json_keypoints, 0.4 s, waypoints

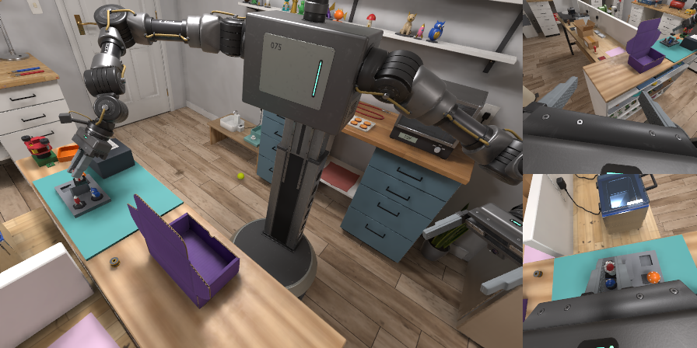R 612 -411 1009, 70 -8 -71, -10 -99 1, 19. L 403 493 1154, 68 -60 -42, -71 -68 -17, 110. Base. Camera 816 311 1510, -68 -37 -63, -54 83 9
{"right": {"points": [528.3, -402.1, 1094.2, 614.4, -392.2, 1009.0, 610.5, -430.6, 1009.3]}, "left": {"points": [321.3, 565.4, 1204.3, 357.1, 448.8, 1143.2, 449.2, 537.7, 1165.7]}, "base": [0.0, 0.0, 0.000]}

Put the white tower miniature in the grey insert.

{"right": {"points": [540.9, -492.6, 1068.4, 625.1, -472.5, 983.5, 626.4, -508.0, 983.8]}, "left": {"points": [321.5, 566.0, 1204.2, 357.3, 449.4, 1143.1, 449.4, 538.3, 1165.6]}}
